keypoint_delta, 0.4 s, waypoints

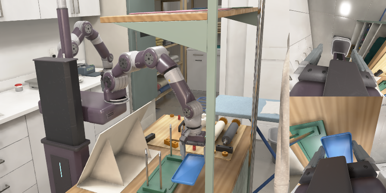R 186 616 1117, 5 100 4, 91 -3 -42, 89. L -263 515 1925, 0 100 0, 88 0 -48, 94. Base. Camera 693, -1 28 96, 100 5 0

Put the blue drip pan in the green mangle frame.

R432514521499497503489504505 L500500501 B500500500
